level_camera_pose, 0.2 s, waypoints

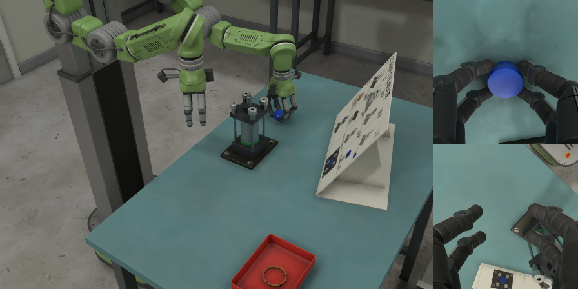R -93 708 1063, 0 100 0, -3 0 100, 52, tips 18 -34 147, 18 34 147, -18 34 147, -18 -34 146. L 176 919 1363, 0 100 1, 62 0 -78, 27, tips 19 21 147, 18 -22 147, -18 -22 147, -18 22 147. Base. Camera 935, -3 61 79, 100 5 0
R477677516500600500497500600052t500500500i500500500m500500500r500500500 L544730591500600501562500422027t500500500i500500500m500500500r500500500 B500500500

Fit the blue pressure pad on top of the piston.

L544730591500600501562500422011t500491496i500514494m500514494r500486495
